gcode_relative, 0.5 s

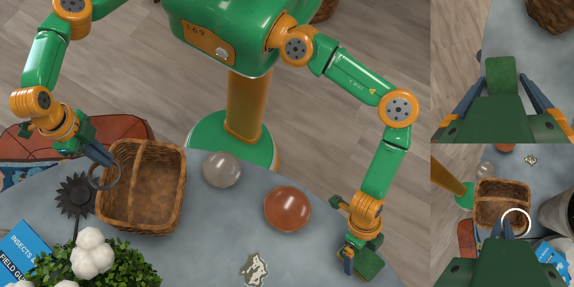R 448 -50 235, -10 35 -93, 90 43 6, 6. L 280 526 26, 17 32 -93, 97 -24 9, 80. Camera 599 330 1122, -32 -21 -92, -55 84 -1

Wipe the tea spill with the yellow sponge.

T1 G91 G1 X0.0 Y0.0 Z0.0 A0.0 B0.0 C0.0 S0.4
T2 G91 G1 X0.7 Y-0.4 Z0.2 A0.0 B0.0 C0.0 S46.0
